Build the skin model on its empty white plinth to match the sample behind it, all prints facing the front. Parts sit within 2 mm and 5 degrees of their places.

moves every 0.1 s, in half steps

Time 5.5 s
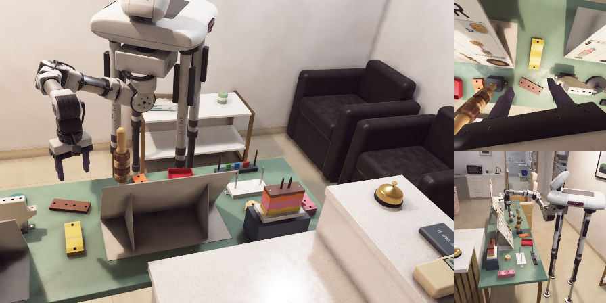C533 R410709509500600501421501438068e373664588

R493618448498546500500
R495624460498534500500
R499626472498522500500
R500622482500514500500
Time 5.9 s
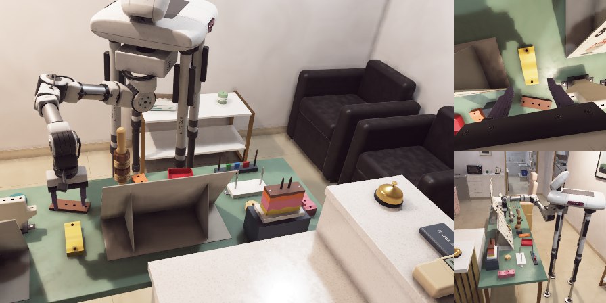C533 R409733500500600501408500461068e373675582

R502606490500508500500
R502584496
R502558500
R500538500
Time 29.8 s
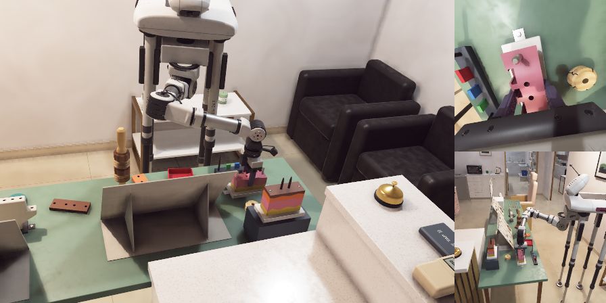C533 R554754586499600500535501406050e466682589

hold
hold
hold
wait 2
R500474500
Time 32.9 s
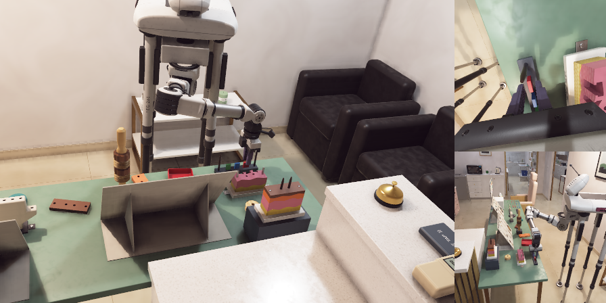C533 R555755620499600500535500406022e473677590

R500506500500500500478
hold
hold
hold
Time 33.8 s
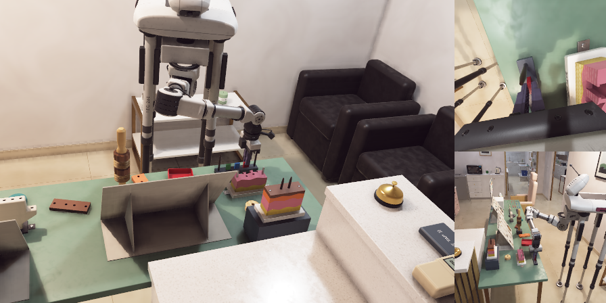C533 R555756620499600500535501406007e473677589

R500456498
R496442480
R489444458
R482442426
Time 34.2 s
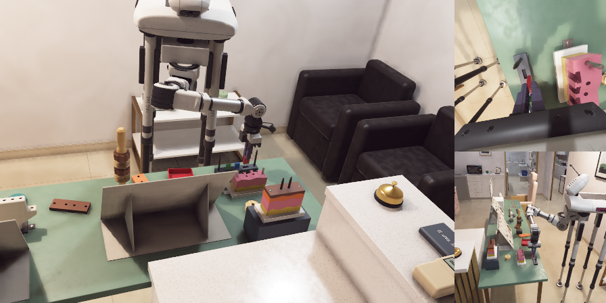C533 R553744614499600500535500406007e469673591

R476440405
R473444395
R474454401
R480474418
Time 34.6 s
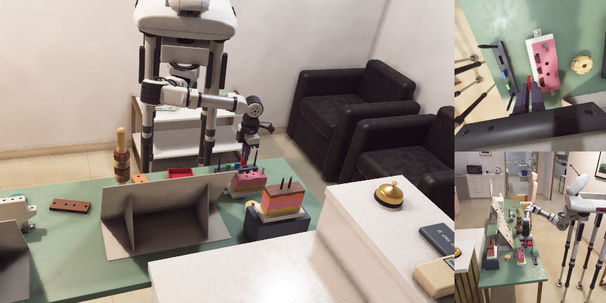C533 R549735597499600501535501406007e459671593

R485494438498500500500
R491512464
R496520484
R500518498
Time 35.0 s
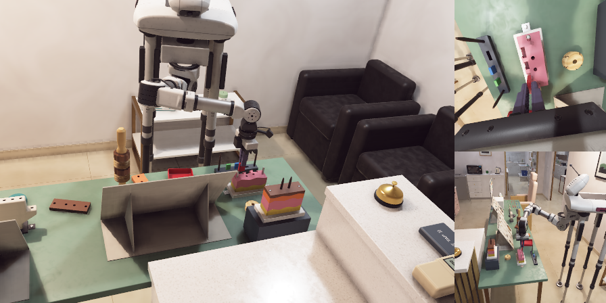C533 R546736588499600500535501406007e457672593

hold
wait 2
R500500500
R500502500
R500504500
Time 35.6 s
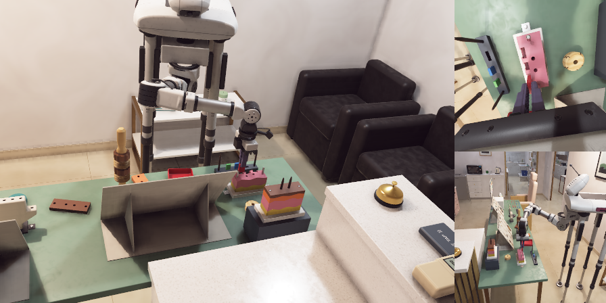C533 R546737588499600500535500406007e457673593

R500508502
R500512502
R500512500
R500512500
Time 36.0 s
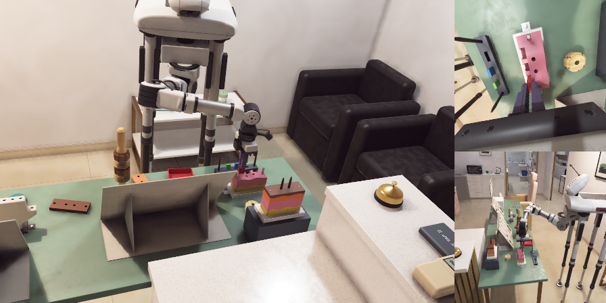C533 R547739588499600500535500406007e457674593

R500514500
R500514500
R500512500
R500512500
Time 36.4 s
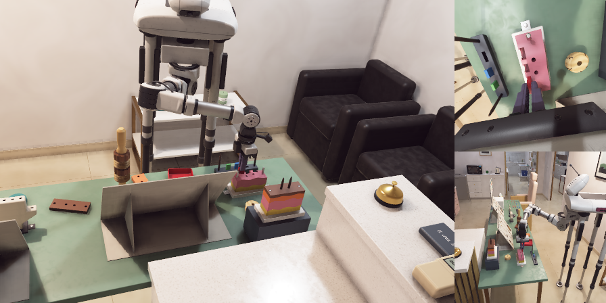C533 R546741588499600500535500406007e457675593

R500512500
R500512500
R500512500
R500512500
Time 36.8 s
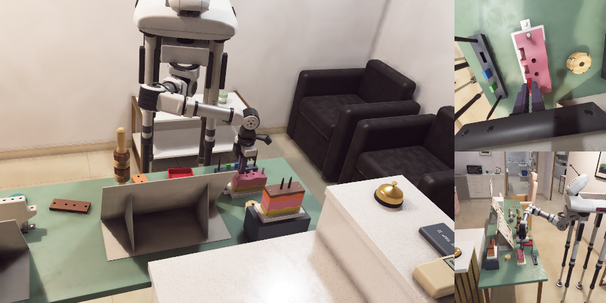C533 R546744588499600500535500406007e458676592

R500510500
R500506500500500500512
hold
hold
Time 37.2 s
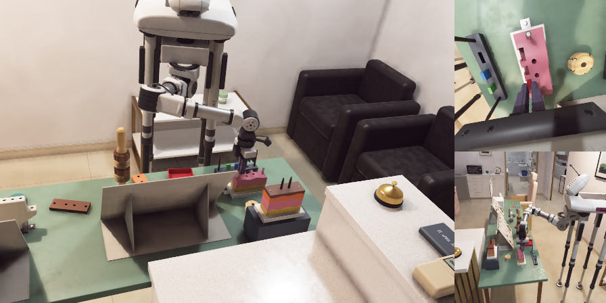C533 R546745588499600500535500406007e458677592

hold
hold
hold
hold
hold
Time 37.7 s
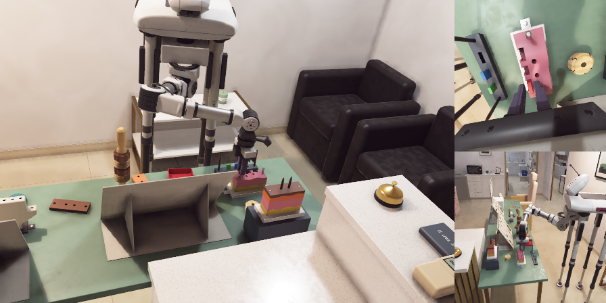C533 R546745588499600500535500406019e458677592

R500478500500500500503
R500456500
R496450506
R490466518
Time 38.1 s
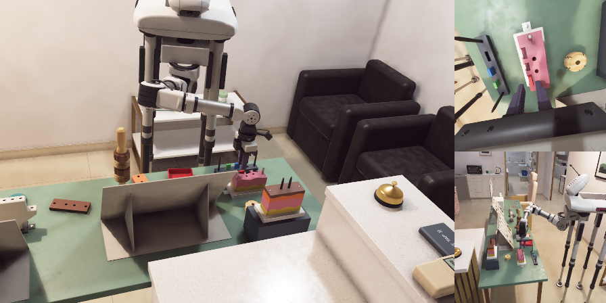C533 R546738589499600500535500406022e457674593

R479490545
R468510571
R460530589
R458540591
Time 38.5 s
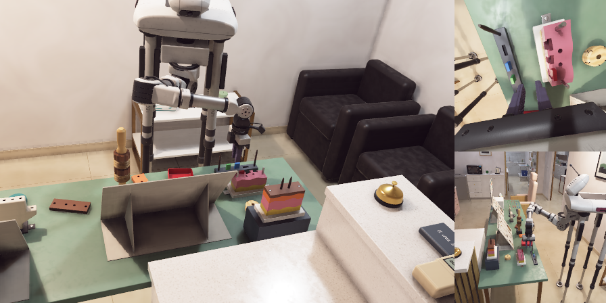C533 R540741603500600499535500406022e452672595

R466548575
R475550553
R487542528
R494530510
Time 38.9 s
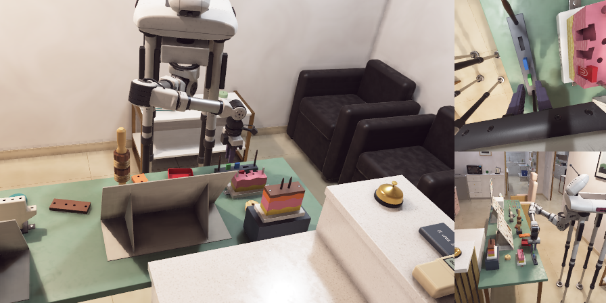C533 R535749613499600500535500406022e449674596

R500516502
R500508500
hold
hold
hold
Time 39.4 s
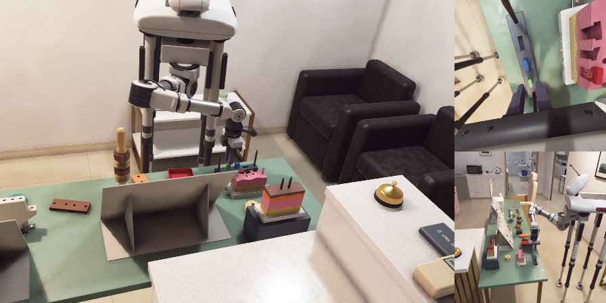C533 R535751613499600500535500406022e449675595

R500490500
R502484500
R502500500
R500526500
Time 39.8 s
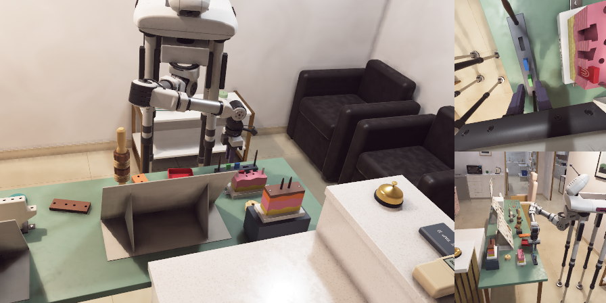C533 R535750613499600500535500406022e449674595

R500536500
R500530500
R500518500
R500508500500500500478
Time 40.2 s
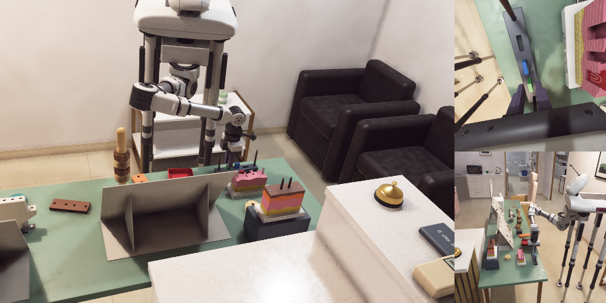C533 R535756613499600500535500406022e450677594

hold
hold
hold
hold
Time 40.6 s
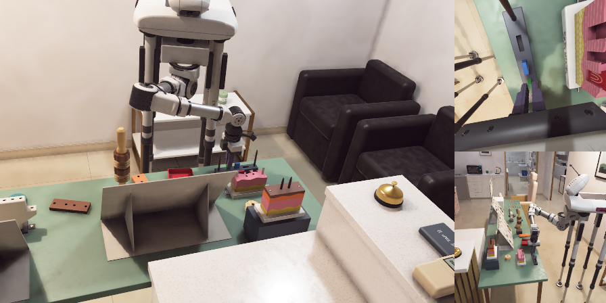C533 R535756613499600500535500406008e450677594

hold
hold
hold
R500478500e494498502
R502456498
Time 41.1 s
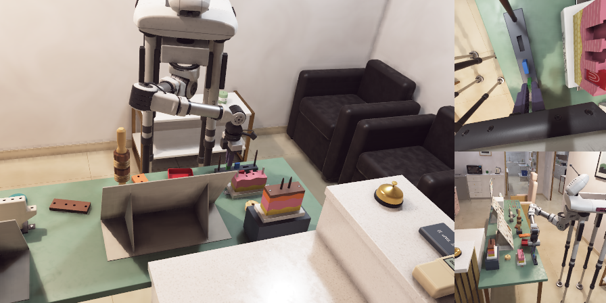C533 R535753613499600500535500406007e450677594

R512444486
R523444471
R543440449
R558438433
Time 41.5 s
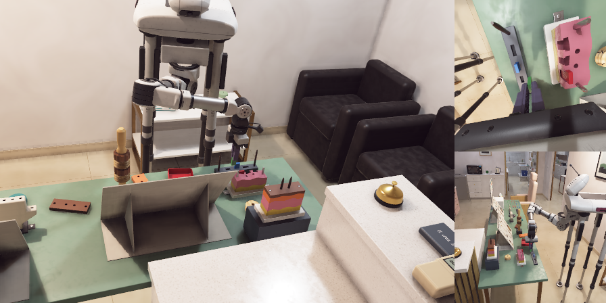C533 R541741606499600500535501406007e452673595

R564442426
R560454433
R549476445
R537498459
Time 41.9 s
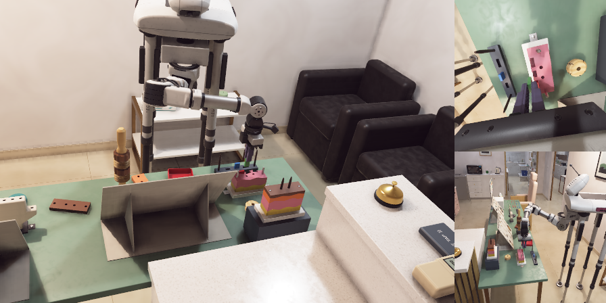C533 R552734593499600501535501406007e462671593

R519514478
R508520492
R500514498
hold
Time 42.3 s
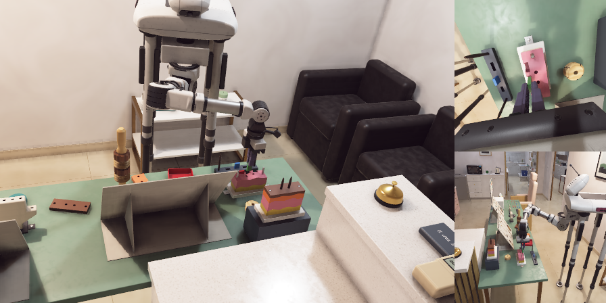C533 R554737591499600500535500406007e465673592

R500502500
hold
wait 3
R500500502
R500504502
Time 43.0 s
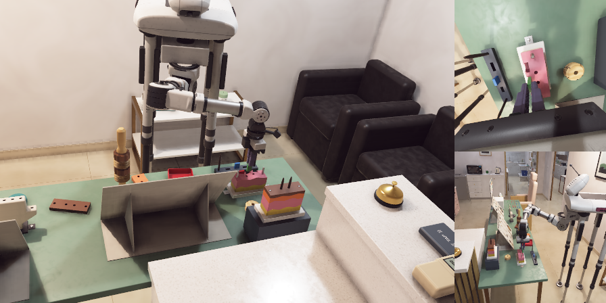C533 R554737591499600500535500406007e465673592

R500508502
R500512500
R500512500
R498512500
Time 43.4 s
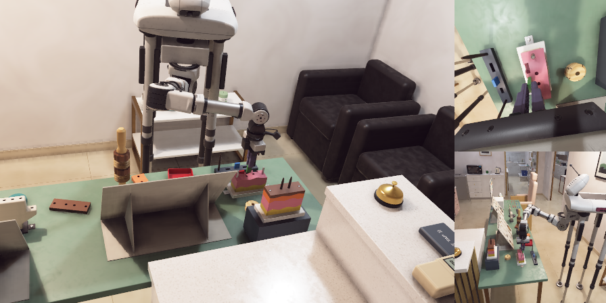C533 R554739591499600500535501406007e465674591

R500512500
R500514500
R500514500
R500512500
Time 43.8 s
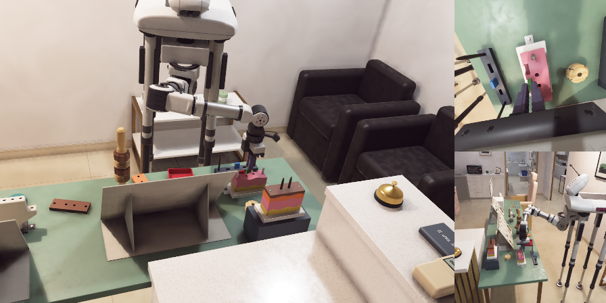C533 R554741591499600500535500406007e465675591

R500512500
R500512500
R500512500
R500512500
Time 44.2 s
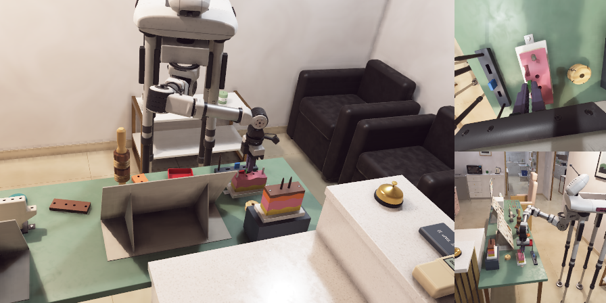C533 R554744591499600500535501406007e465676591

R500510500
R500506500500500500512
hold
hold
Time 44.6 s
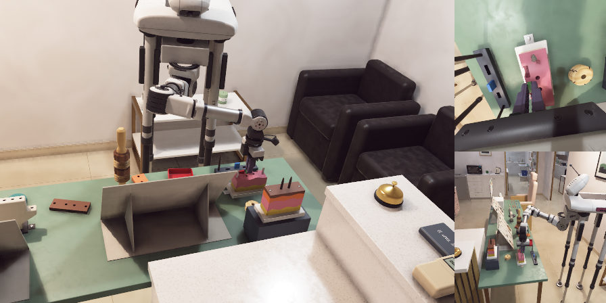C533 R554745591499600500535500406007e465677590

hold
hold
hold
hold
hold
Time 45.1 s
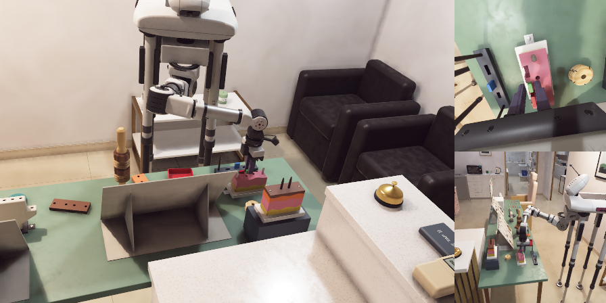C533 R554745591499600500535501406019e465677590

R500482500500500500503
R498464506
R489466528
R477486559
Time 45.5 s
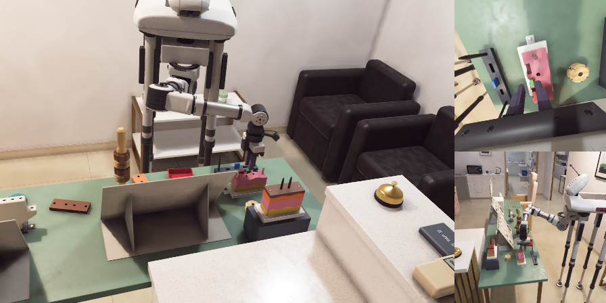C533 R553740593499600500535500406022e464674591

R466510587
R460524603
R464538593
R474544569
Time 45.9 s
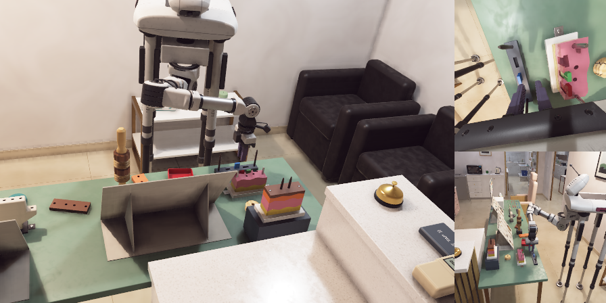C533 R546744612500600499535500406022e460673593

R485542536
R494532514
R498518504
R500508502
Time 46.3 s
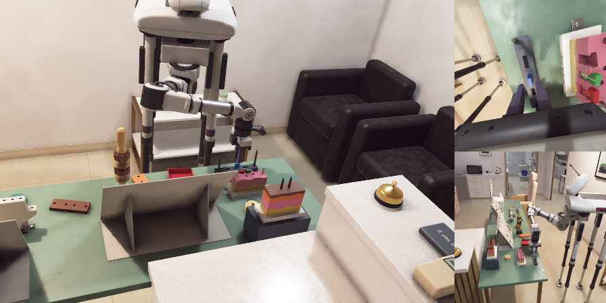C533 R544751616499600500535500406022e460675592

hold
hold
hold
R500490500
R500484500
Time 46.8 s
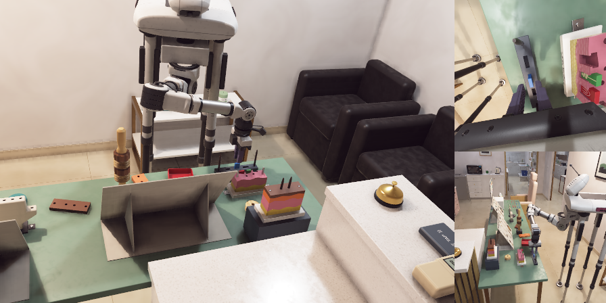C533 R545750617499600500535500406022e460675592

R502500500
R502526500
R500538500
R500532500
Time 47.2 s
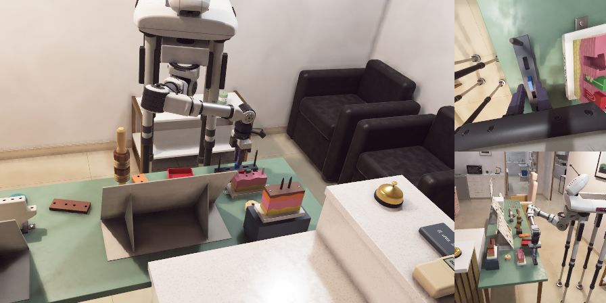C533 R545754616499600500535500406022e461676591

R500518500
R500508500500500500478
hold
hold
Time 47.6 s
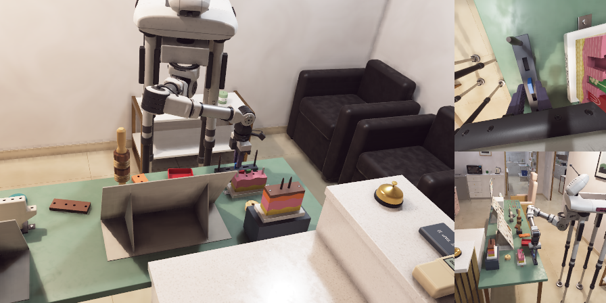C533 R545756617499600500535500406022e461677591

hold
hold
hold
hold
hold
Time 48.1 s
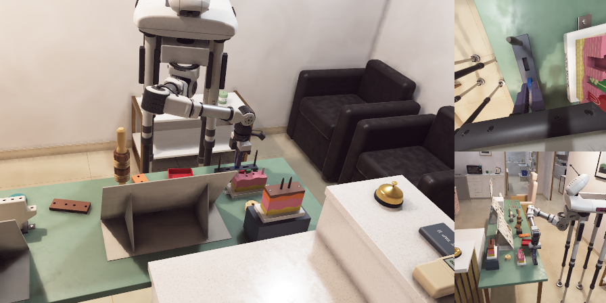C533 R545756616499600500535500406007e461677591

R500478500
R502456498
R510444486
R521444469
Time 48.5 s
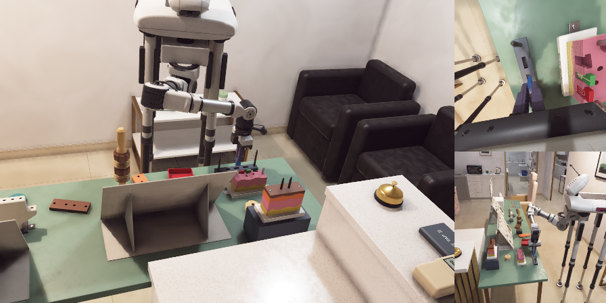C533 R546748615499600500535500406007e460674592

R539440447
R552436431
R556442425
R552454429500500500500
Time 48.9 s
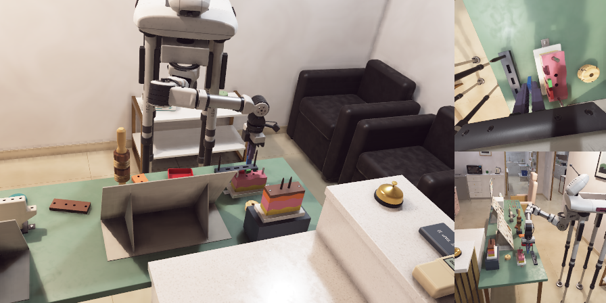C533 R556736601499600501535501406007e466671592

R543476443
R531498457500500500500
R517516476
R506520490
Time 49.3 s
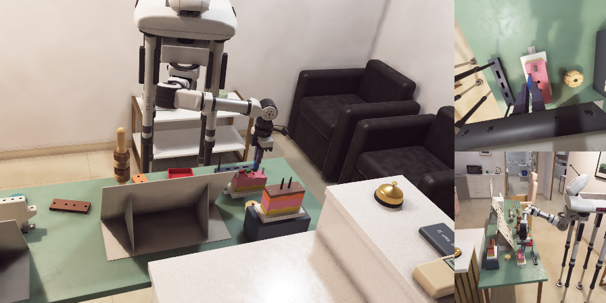C533 R561736594499600501535502406007e472672591

R502516500
hold
hold
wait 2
R500502502
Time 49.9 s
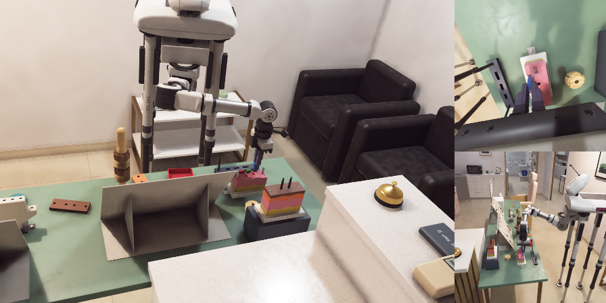C533 R561737594499600501535501406007e472673591

hold
R500506502
R500510500
R500514500
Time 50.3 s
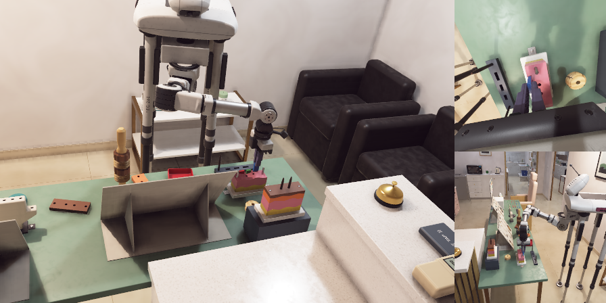C533 R561739594499600501535501406007e472673591

R500514500
R498512500
R498512500
R500512500
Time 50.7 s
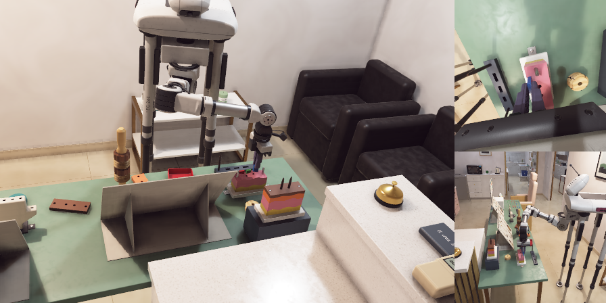C533 R561741594499600501535501406007e472674590

R500512500
R500512500
R500512500
R500512500
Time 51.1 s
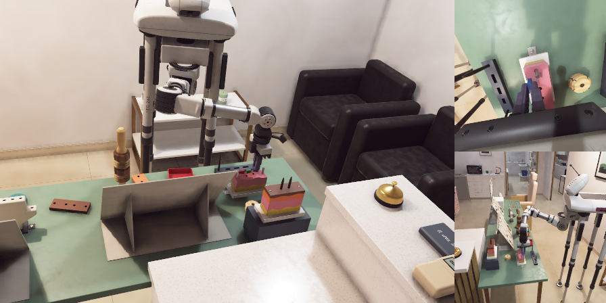C533 R561744594499600501535501406007e472676590

R500512500
R500512500
R500508500
R500504500500500500512
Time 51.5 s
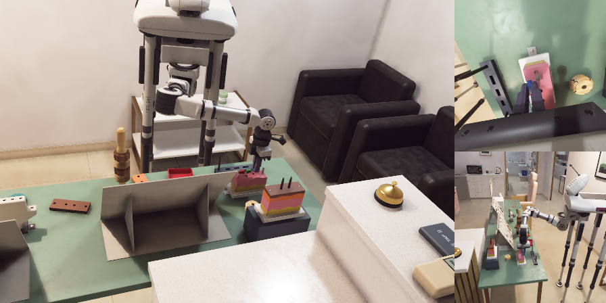C533 R561746594499600501535501406007e473677590

hold
hold
hold
hold
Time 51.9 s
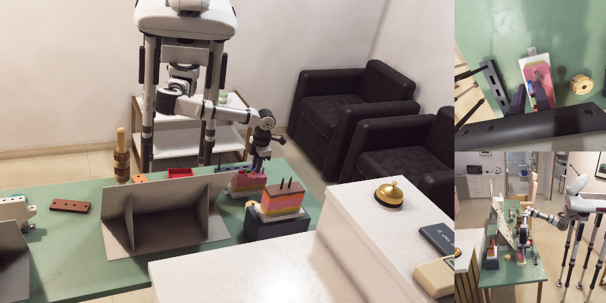C533 R561746594499600501535501406019e473677590

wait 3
R498482500
R492464502500502500500
R466460505500512500500
R434472508500524500540
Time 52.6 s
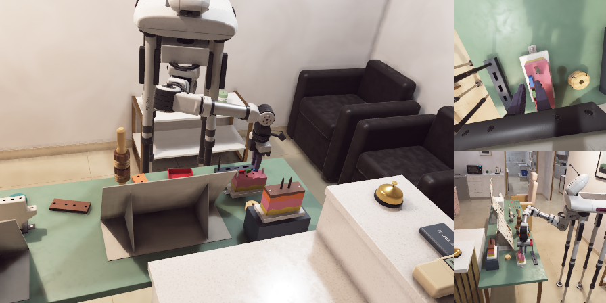C533 R559740595499600501532501405019e470674591

R396484504500538500540
R374488501500546500540
R362492495500550500533
R358496491500552502500e363512557
